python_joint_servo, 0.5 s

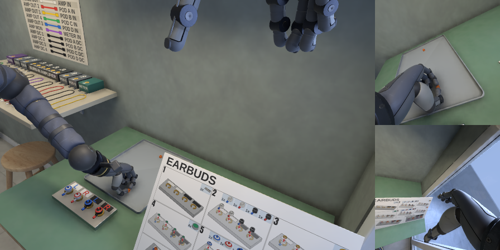R joints 120 34 -75 104 87 -103 69, 480 -100 582, 0 0 -100, 100 0 0, 96, tips 15 -12 123, 21 106 124, 4 106 125, -13 107 122, -28 104 102. L joints 18 63 -67 112 -1 -61 121, 417 325 4, 16 -18 -97, -75 -66 0, 1, tips 18 -34 106, 19 -56 107, 7 -44 71, -10 -40 63, -21 -39 57. Torso joints 780. Base. Camera 350 -301 618, 35 80 -49, 93 -37 6
right.servo_j([2.096, 0.585, -1.303, 1.813, 1.520, -1.790, 1.209])
right.gripper.move(0.096)
right.move_thumb(0.015, -0.012, 0.123)
right.move_index(0.021, 0.106, 0.124)
right.move_middle(0.004, 0.106, 0.125)
right.move_ring(-0.013, 0.107, 0.122)
right.move_little(-0.028, 0.104, 0.102)
left.servo_j([0.315, 1.102, -1.176, 1.948, -0.014, -1.068, 2.116])
left.gripper.move(0.001)
left.move_thumb(0.018, -0.034, 0.106)
left.move_index(0.019, -0.056, 0.107)
left.move_middle(0.007, -0.044, 0.071)
left.move_ring(-0.010, -0.040, 0.063)
left.move_little(-0.021, -0.039, 0.057)
torso.move(0.780)
base.move(0.000, 0.000, 0.000)

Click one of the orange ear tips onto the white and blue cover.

left.gripper.move(0.000)
left.move_thumb(0.018, -0.036, 0.105)
left.move_index(0.019, -0.055, 0.107)
left.move_middle(0.007, -0.044, 0.069)
left.move_ring(-0.010, -0.041, 0.061)
left.move_little(-0.021, -0.040, 0.055)
